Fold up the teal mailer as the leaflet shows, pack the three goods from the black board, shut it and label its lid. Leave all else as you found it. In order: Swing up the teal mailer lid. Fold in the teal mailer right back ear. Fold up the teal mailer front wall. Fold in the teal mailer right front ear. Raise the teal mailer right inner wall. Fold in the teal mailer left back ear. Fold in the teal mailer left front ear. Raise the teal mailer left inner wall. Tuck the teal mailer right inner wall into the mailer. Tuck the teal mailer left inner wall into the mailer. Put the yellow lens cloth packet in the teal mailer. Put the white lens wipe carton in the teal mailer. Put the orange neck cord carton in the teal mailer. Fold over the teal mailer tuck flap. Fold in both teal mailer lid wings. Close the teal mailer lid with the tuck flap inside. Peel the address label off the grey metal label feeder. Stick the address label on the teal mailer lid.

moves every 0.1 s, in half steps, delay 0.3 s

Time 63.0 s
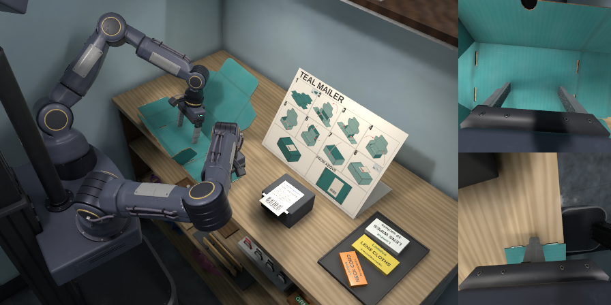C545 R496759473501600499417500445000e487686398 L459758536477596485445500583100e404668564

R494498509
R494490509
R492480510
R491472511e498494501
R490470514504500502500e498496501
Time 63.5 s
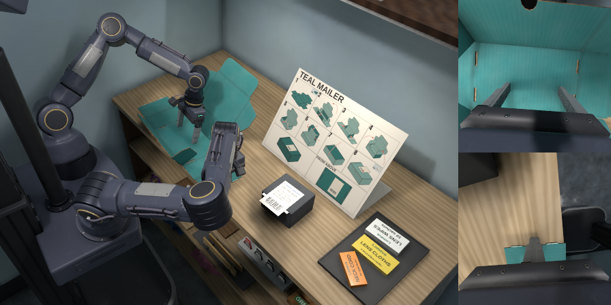C545 R496759473500600499417500445000e487685398 L459758536477596485445500583100e404668564

R488470518507500503500
R486470519512500506500
R486474522523500516500
R483480524537498526500
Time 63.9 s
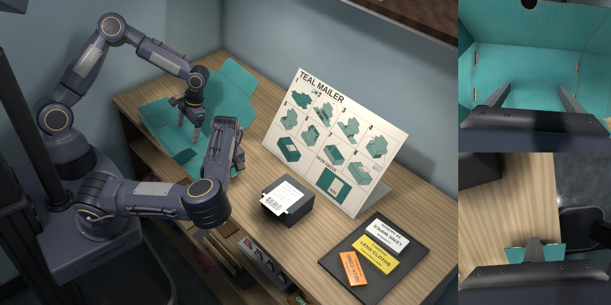C545 R495753474500600500417500445000e486683398 L459758536477596485445500583100e404668564

R479486529557500536500e492584425
R478484532571500546500e489622417
R480466531562500540500e488608440
R480448531544500528500
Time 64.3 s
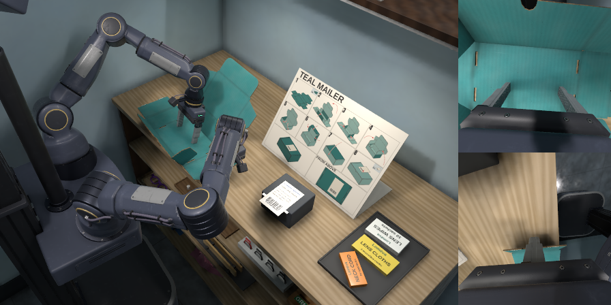C545 R492749479483595525417500444000e484691388 L459758536477596485445500583100e404668564

R472438541531500520500
R468438549518502512500
R462444558509500506500
R456452564
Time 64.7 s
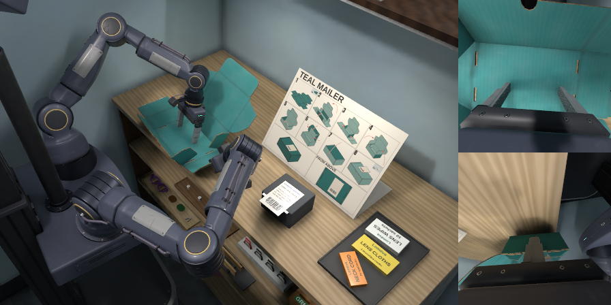C545 R488739486463574556417500444000e483707381 L459758536477596485445500583100e404668564

R451464570e524474549
R451478570e524480556
R450492573e524482559
R450504573e521484563
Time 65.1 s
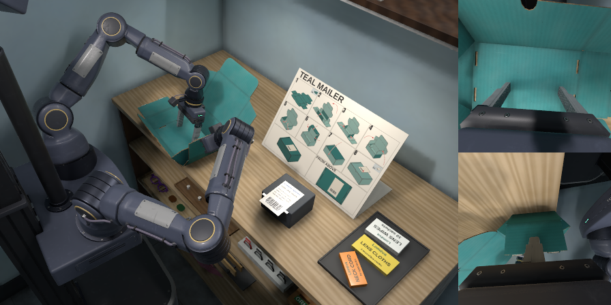C545 R479729499461571559417500444000e487702390 L459758536477596485445500583100e404668564

R458514563e517492554
R468516546e513498540
R495502506e502500506
R519486468e491504470
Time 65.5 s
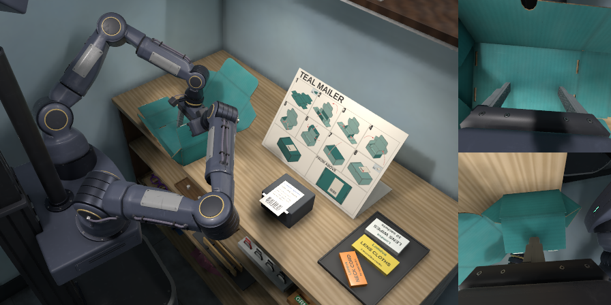C545 R469729515461571558417500444000e492698403 L459758536477596485445500583100e404668564

R542484437e482510442
R550488427497502499500e477508435 L496522498
R542484435488506494500 L496510498
R533478449479508488500 L496494498500500500460
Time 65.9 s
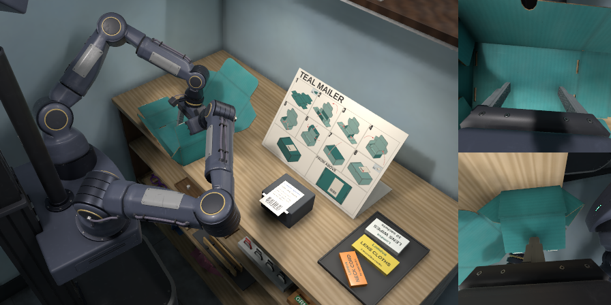C545 R472728510461571559417500444000e491699398 L459758536477596485445500583100e404668564

R525474456475510485500 L496474498500500500460
R522476461478510486500 L497458499502500499460
R514484474486506490500 L497466499
R505494489492502496500 L498484501500500500460
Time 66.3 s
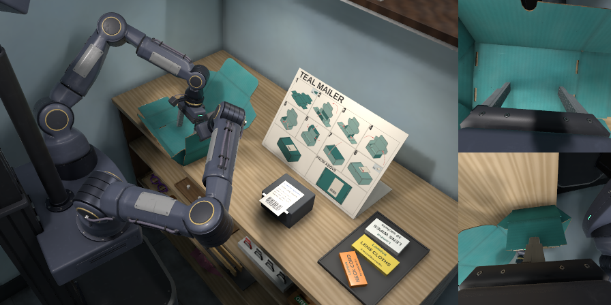C545 R480724498469580551414499449000e485690392 L459756536476596485445500584100e403667563

L498496501500500500460
L497500499500500500460
L497500499500500500460
L498500501500500500460
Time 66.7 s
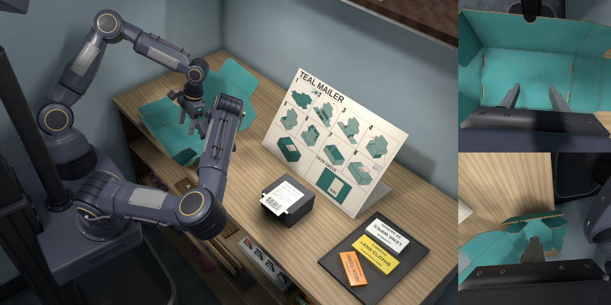C545 R483722494475585546412500452000e483684391 L459751536477596485445500584060e402664562

L498500501500500500460
L497500499500500500467
hold
hold
